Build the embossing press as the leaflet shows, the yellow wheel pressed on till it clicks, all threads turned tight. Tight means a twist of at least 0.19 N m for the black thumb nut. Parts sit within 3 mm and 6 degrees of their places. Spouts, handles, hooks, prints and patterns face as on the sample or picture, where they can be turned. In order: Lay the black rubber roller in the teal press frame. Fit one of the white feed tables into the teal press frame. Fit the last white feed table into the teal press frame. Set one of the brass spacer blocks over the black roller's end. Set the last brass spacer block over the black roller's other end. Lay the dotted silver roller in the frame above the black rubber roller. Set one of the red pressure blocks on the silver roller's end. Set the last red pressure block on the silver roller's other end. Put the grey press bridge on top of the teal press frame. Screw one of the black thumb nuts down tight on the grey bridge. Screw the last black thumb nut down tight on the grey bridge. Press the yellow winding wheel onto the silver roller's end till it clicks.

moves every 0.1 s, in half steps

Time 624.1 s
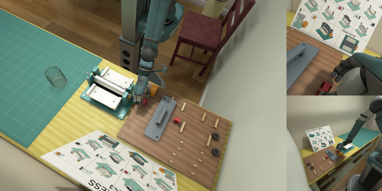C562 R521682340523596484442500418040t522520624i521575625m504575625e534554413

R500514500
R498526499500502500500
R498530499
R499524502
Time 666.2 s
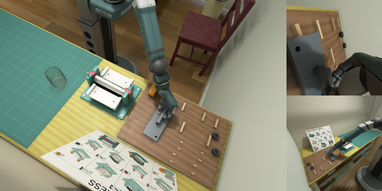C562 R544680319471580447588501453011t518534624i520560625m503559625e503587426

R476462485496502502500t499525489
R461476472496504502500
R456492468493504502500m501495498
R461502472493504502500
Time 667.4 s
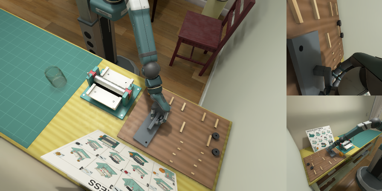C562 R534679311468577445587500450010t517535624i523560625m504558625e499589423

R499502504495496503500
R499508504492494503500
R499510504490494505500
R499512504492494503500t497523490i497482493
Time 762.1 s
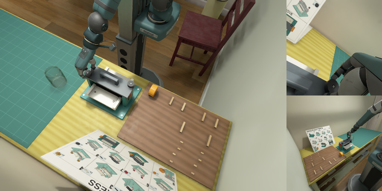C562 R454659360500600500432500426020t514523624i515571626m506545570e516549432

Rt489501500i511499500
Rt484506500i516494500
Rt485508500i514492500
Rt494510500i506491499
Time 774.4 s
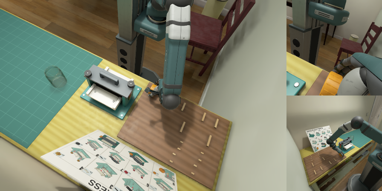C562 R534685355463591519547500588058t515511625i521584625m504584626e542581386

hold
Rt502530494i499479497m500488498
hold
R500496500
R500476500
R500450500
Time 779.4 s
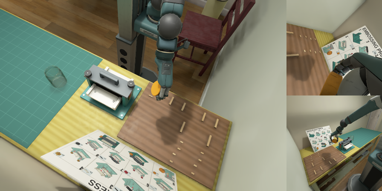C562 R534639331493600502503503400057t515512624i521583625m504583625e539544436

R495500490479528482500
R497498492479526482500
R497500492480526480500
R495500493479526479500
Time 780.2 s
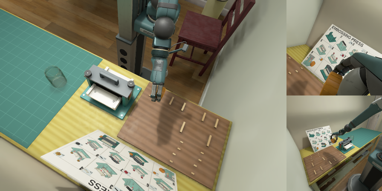C562 R533639326517594471464479409057t514512624i521583625m504583625e538543439

R497500495484516481500
R497500497489510488500
hold
R498502499498502499500
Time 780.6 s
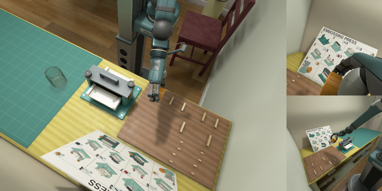C562 R533639325523589462455475414057t514512624i521583625m504583625e538543438

hold
hold
hold
R502498501 B495500500
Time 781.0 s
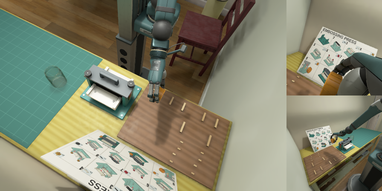C562 R533639325523589461454475415057t514512624i521583625m504583625e538544438

B486500500
B475500500
B465500500
B456500500
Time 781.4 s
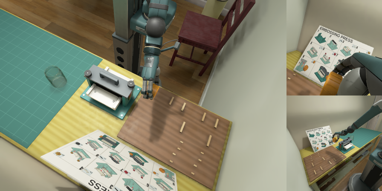C562 R525639329523589462454475415057t514512624i521583625m504583625e530543442

B448500500
B442500501
B436500501
B431500501
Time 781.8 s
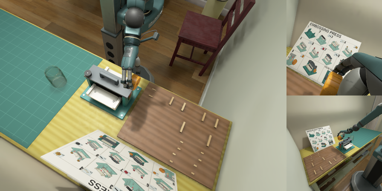C562 R505639340523589462454475415057t514512624i521583625m504583625e510543453

B428500500
B428500500
B429500500
B431500500
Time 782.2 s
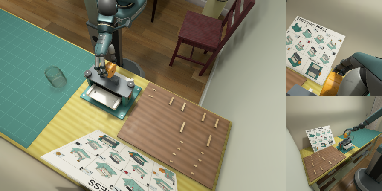C562 R479639355523589461454475415057t514512624i521583625m504583625e483543467

B434500500
B439500500
B446500501
B454500501
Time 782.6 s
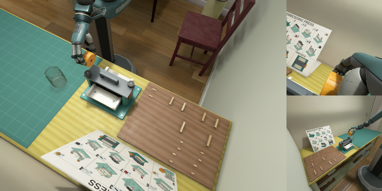C562 R456639367523589461455475415057t514512624i521583625m504583625e461543480

B463500500
B472500500
B483500500
B492500500
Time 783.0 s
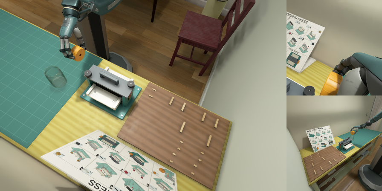C562 R445639373524589461455475414057t514512624i521583625m504583625e450543485

hold
hold
hold
hold
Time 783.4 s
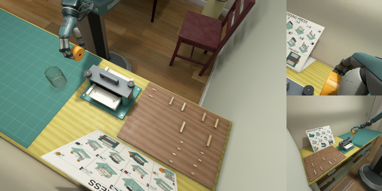C562 R445639373523589462455475414057t514512624i521583625m504583625e449543486

R497518503496500502500
R496540505492500503500
R495564506485500505500
R494578508482500506500
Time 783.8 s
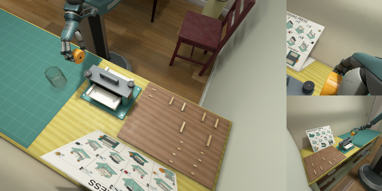C562 R444646373522587456455469416057t514512624i521583625m504583625e449545480

R494588508485500505500
R495592506489500504500
R497590503495500503500
R499580502496500502500
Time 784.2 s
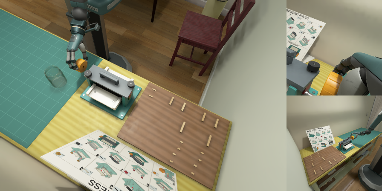C562 R443665374519584449457461419057t514511624i521583625m504583625e446553463

R500560500
R500540500500500500500
R500520500
hold
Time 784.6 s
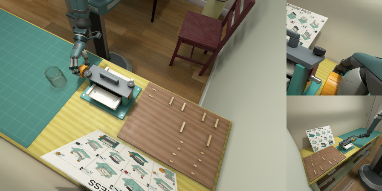C562 R443674374519584449457460419057t514511624i521583625m504583625e445559454

hold
hold
R504498498504500498500t504538490i499475496m501486497
R508498497508500497500t504539489i499474495
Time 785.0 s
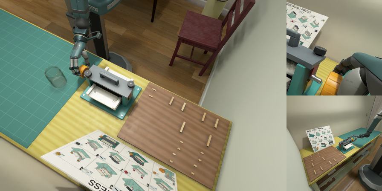C562 R443674374520585450457462418057t515512624i520583625m504583625e445559454

R511496493508500497500t504540489
R511498493510500495500i500473495
R511498493510500495500
R509498492510500495500
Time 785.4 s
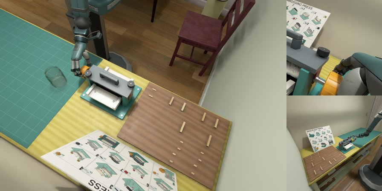C562 R446674373523587456456469416057t515512624i521583625m505583625e447558456

R509498492508500497500
R510500495508500497500
R511498493508500497500
R511498493508500497500
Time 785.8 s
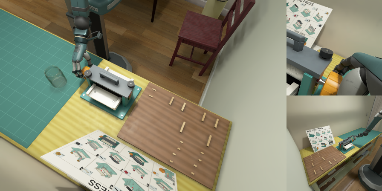C562 R448674371525589461455475414057t515512624i521583625m505583625e447557457

R511498493507500495500
R511500493505500497500
R511500493504500498500
R510500495501498498500
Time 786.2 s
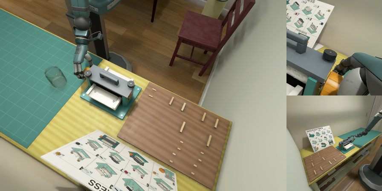C562 R450674370527589465455480413057t515512624i521583625m505583625e448557457

hold
R504498498
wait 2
R499500502500500500500
R495500503
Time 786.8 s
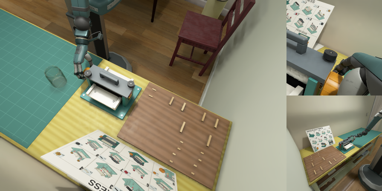C562 R450674370527589465454480413057t515512624i521583625m505583625e448557457

R493498505500502500500
R490498505
hold
hold
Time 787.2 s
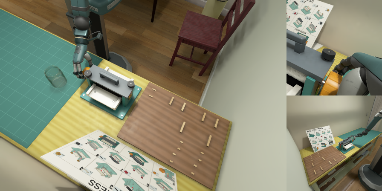C562 R449674371527589464454480414057t515512624i521583625m505583625e448557457

R501498498
R504498498500498500500
R504498498
hold
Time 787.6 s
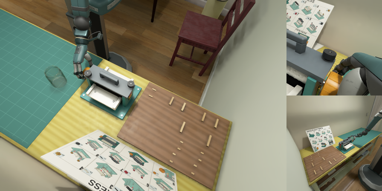C562 R449674370527590465454480413057t515512624i521583625m505583625e448557457

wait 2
R500500500t502521497i500486499m500493499
Rt499500500i500499500m500499500
Rt500498500i500502500m500502500
Rt500496500i500504500m500504500
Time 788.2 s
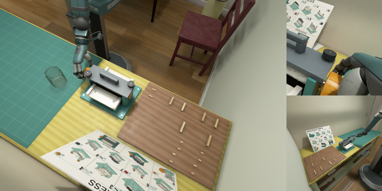C562 R449674370527589464454479413061t515509624i521585625m505585625e448557457

R502500501t500489499i500510500m500511500
Rt501487499i500513500m500512500
Rt500492500i500506500m500506500
Rt500499501i500499500m499500500
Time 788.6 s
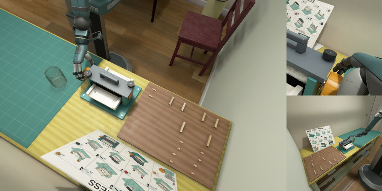C562 R450674370527589465454480413083t515498624i521596626m505595626e448557457

hold
Rt500502500m500498500
R497490503
R492474509500502500500
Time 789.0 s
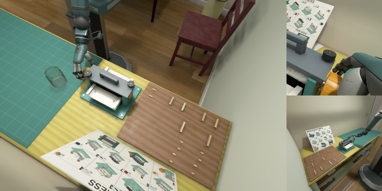C562 R449673371527590465454480413078t515500624i521593626m504593626e448556457

R489454519
R487434528497504500500
R487422534494504500500
R490414533494502500500
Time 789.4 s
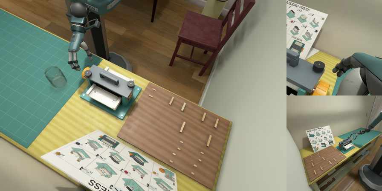C562 R447659376526588461452477415078t515500624i521593626m504593626e448549470

R493414533493502502500
R495420530492502501500
R498436527493502499500
R499452520
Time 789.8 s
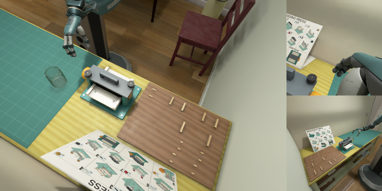C562 R446644382525586457451473417078t515500624i521593626m504593626e450543488

R499470510497500500500
hold
R500498500
hold
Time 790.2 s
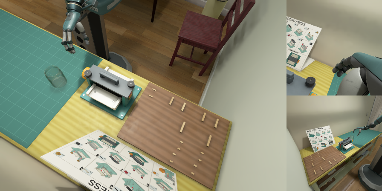C562 R445641383525586456451472417078t515500624i521593626m504593626e450542492

hold
hold
hold
hold
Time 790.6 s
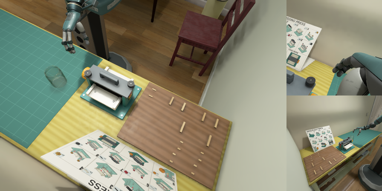C562 R446641383525586456451472417078t515500624i521593626m504593626e450542492

hold
hold
hold
hold
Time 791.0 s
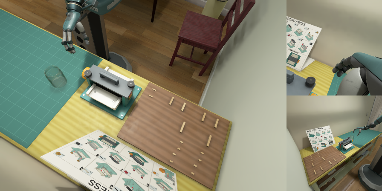C562 R446641383525586456451472417078t515500624i521593626m504593626e450542492

done
